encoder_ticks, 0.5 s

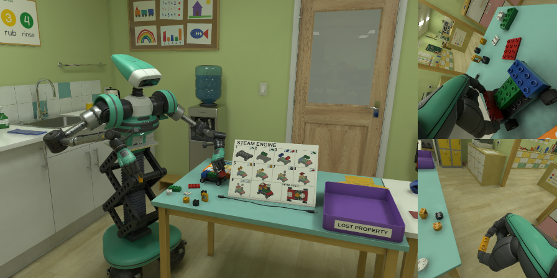R joints -14 64 19 132 47 -62 67, 460 -303 154, 18 38 -91, 91 -42 0, 15, tips 16 26 124, 16 67 125, 6 45 62, -10 43 56, -22 42 51. L joints 41 44 -39 98 64 -57 -51, 567 166 61, 37 10 -92, -27 96 0, 38, tips 14 -10 124, 14 -82 125, 6 -45 63, -10 -43 56, -22 -42 50. Torso joints 219. Base. Camera 1620 -1143 655, -64 73 -23, 75 66 1
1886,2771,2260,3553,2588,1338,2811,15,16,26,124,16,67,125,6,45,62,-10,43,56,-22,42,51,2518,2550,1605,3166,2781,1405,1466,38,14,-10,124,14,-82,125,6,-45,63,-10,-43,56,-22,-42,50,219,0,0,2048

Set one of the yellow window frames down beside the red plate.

1886,2771,2260,3553,2588,1338,2811,0,17,46,118,18,48,119,6,44,63,-10,44,56,-21,42,51,2509,2551,1605,3163,2784,1419,1451,23,17,-53,113,20,-39,111,6,-45,62,-11,-42,56,-22,-42,50,219,0,0,2048
